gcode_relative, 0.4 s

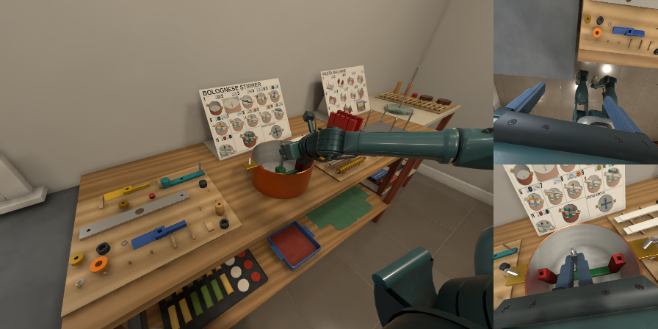R 559 -378 132, 82 1 -57, 2 -100 1, 9. L 291 248 310, 0 0 -100, 0 -100 0, 110. Base. Head -24 36. Camera 109 -36 476, 74 -33 -59, -41 -91 0

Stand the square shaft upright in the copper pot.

T1 G91 G1 X0.2 Y0.0 Z-4.8 A0.0 B0.0 C0.0 S0.0
